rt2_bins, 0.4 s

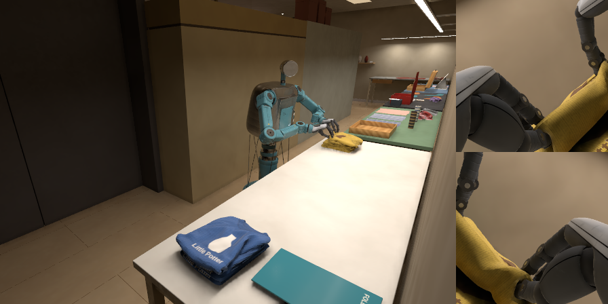R 528 -58 885, 69 28 -67, 62 25 74, 1, tips 15 35 125, 21 52 126, 1 50 126. L 515 72 888, 69 -28 -67, -62 25 -74, 2, tips 15 -33 125, 22 -50 126, 2 -50 127. Base. Camera 1092 -1873 1413, -60 72 -34, 77 63 -1

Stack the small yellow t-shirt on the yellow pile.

0 126 128 126 128 128 128 255 128 128 128 128 128 128 128 128 128 126 128 126 128 126 128 255 128 128 128 128 128 128 128 128 128 128 128 128
